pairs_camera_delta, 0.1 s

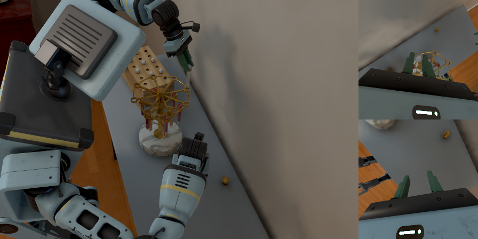R 32 185 1185, -3 46 89, 100 9 -1, 45. L 33 -194 1312, 38 76 52, -45 65 -62, 21. Base. Camera 1220, 5 -67 -74

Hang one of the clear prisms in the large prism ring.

R: position x=+0 y=+0 z=+0 | L: position x=+0 y=+4 z=+4 grip=-21 | base forward=+0 left=+0 turn_left=+0.0
